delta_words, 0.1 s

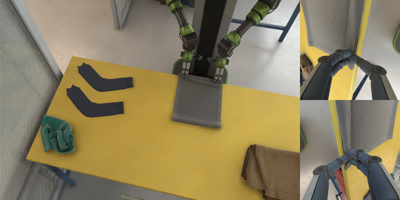R 168 1496 988, -15 79 -60, -18 -61 -77, 0, tips 0 -10 144, 12 4 147, -12 4 146. L 361 1496 941, -14 79 -59, 18 61 77, 0, tips 0 9 144, 12 -5 147, -12 -5 146. Base. Camera 2328, -3 88 47, 100 3 0

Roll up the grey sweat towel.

R left 2 up 8 near 9 tipaway 10 tipright 2t500520490i500483491m500485492 L left 2 up 9 near 9 tipaway 10 tipright 2t500481490i500517492m500515492 B500500500
